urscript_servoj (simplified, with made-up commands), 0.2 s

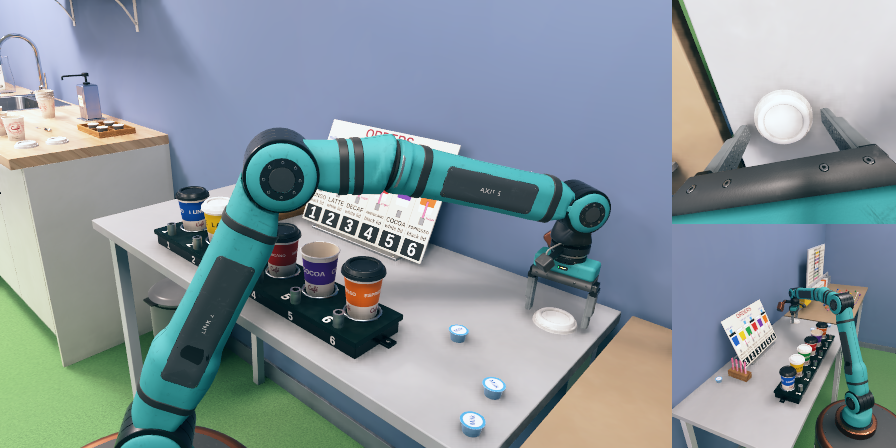R joints 15 20 83 0 77 -43, 830 -206 23, 0 0 -100, -47 88 0, 96. Base. Camera 60 -871 572, 37 85 -37, 92 -39 2
servoj([0.2616, 0.3546, 1.4453, -0.0007, 1.3403, -0.7553])
rq_move(32)
set_base([0.000, 0.000, 0.0000])

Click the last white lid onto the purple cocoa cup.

servoj([0.2619, 0.3556, 1.4445, -0.0001, 1.3413, -0.7558])
rq_move(96)
